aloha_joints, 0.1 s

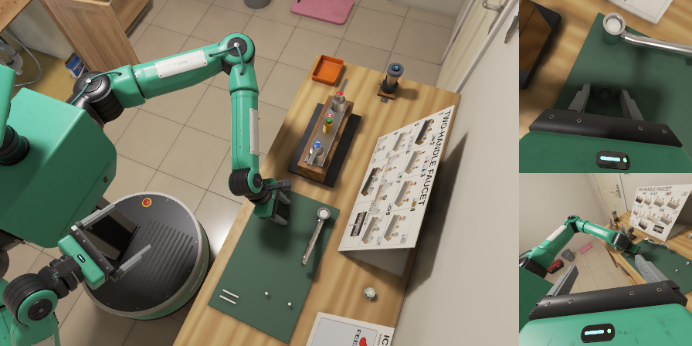R joints 62 39 -24 142 -92 71 34, 389 -54 1180, 27 90 -35, 91 -36 -23, 110. L joints 89 46 -106 111 -128 72 89, 627 230 826, 48 11 -87, 23 -97 0, 57. Torso joints 557. Base. Camera 798 -145 1937, -24 38 -90, 91 40 -7
[1.558, 0.804, -1.850, 1.945, -2.233, 1.249, 1.552, 0.52, 1.082, 0.673, -0.424, 2.470, -1.597, 1.231, 0.594, 1.00, 0.557, 0.000, 0.000, 0.000]

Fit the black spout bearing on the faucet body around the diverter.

[1.557, 0.807, -1.848, 1.945, -2.229, 1.245, 1.550, 0.19, 1.082, 0.673, -0.423, 2.470, -1.597, 1.231, 0.594, 1.00, 0.557, 0.000, 0.000, 0.000]
